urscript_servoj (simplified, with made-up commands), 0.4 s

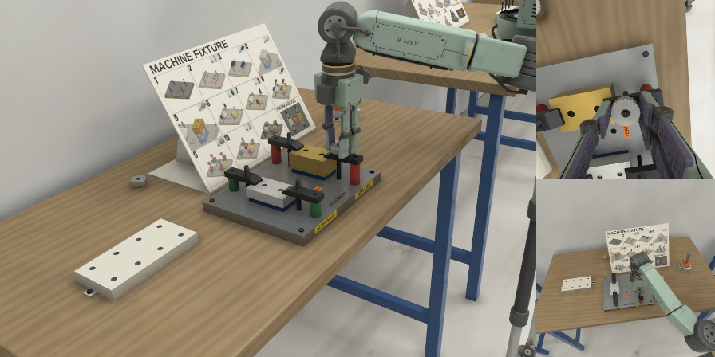R joints -112 103 78 86 77 103 124, 434 505 102, 0 -1 -100, -98 19 0, 34. Torso joints 607. Base. Camera -125 1436 581, 56 -69 -45, -80 -60 -6
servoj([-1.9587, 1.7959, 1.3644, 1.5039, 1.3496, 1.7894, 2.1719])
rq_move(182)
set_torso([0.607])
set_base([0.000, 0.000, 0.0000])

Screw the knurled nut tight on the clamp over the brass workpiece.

servoj([-1.9641, 1.8067, 1.3778, 1.5070, 1.3417, 1.7714, 2.7056])
rq_move(255)
set_torso([0.608])
set_base([0.000, 0.000, 0.0001])
